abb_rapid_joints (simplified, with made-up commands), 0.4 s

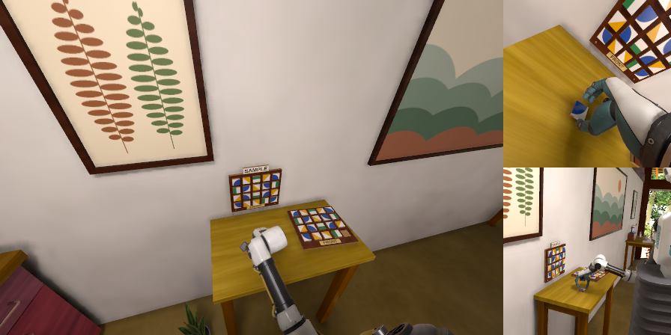R joints 5 4 101 -3 -69 11, 472 -268 36, 1 0 -100, 99 -17 1, 45, tips 15 17 124, 24 77 125, 6 77 125, -10 40 66, -22 39 60. Torso joints 454. Base. Camera 72 -42 730, 77 -37 -51, -43 -90 0
MoveAbsJ [4.7,4.0,101.4,-2.6,-69.3,10.6], v10, fine, tool0;
g_MoveTo 44.8;
Set_thumb [14.7,16.9,124.1];
Set_index [24.1,76.6,125.1];
Set_middle [6.3,76.7,125.4];
Set_ring [-10.0,39.8,65.9];
Set_little [-21.7,39.4,59.6];
Set_torso [454.1];
Set_base [0.0,0.0,0.0];

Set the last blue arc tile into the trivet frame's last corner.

MoveAbsJ [4.2,3.9,98.8,-2.7,-66.2,10.8], v50, fine, tool0;
g_MoveTo 39.5;
Set_thumb [15.7,21.9,124.1];
Set_index [23.1,74.6,125.1];
Set_middle [6.3,73.7,124.4];
Set_ring [-10.0,39.9,64.9];
Set_little [-21.5,39.2,59.1];
Set_base [0.0,-0.1,0.0];
